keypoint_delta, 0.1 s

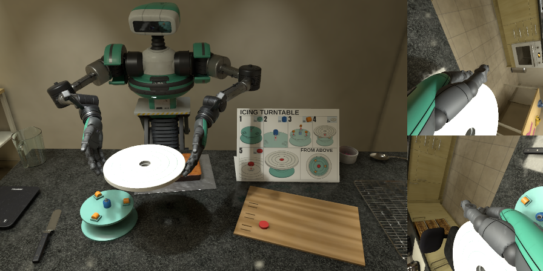R -284 474 809, 83 4 -55, -41 71 -58, 26, tips 69 87 87, 31 123 115, 5 134 119, -20 127 113, -45 106 98. L -87 477 810, -86 3 -51, -38 -70 60, 27, tips 68 -87 86, 31 -125 114, 6 -134 119, -21 -127 113, -45 -106 98. Base. Camera 787, 0 48 88, 100 0 0

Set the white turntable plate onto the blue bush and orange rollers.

R500499501501496503498503498t500500500i501504496m500500500r500499501l501498502 L499499501498496503502502497t500500500i501497496m500500500r501503502l500500500 B499487500
